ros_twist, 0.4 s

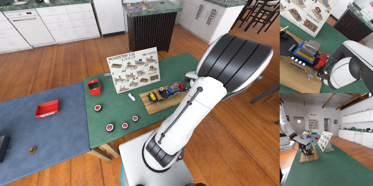R 369 -428 89, 0 0 -100, 100 -9 0, 1, tips 21 50 177, 23 79 179, 9 64 89, -15 60 80, -31 59 72. Base. Camera 9 125 733, 56 -24 -79, -39 -92 0

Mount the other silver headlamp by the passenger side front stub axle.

twist: {linear: {x: 0.000, y: 0.005, z: -0.013}, angular: {x: 0.00, y: 0.00, z: 0.00}}
gripper: {position: 0.000}
thumb: {thumb_x: 0.000, thumb_y: 0.000, thumb_z: 0.000}
index: {index_x: 0.000, index_y: 0.000, index_z: 0.000}
middle: {middle_x: 0.000, middle_y: 0.000, middle_z: 0.000}
ring: {ring_x: 0.000, ring_y: 0.000, ring_z: 0.000}
little: {little_x: 0.000, little_y: 0.000, little_z: 0.000}
cmd_vel: {linear: {x: 0.000, y: 0.000}, angular: {z: 0.000}}
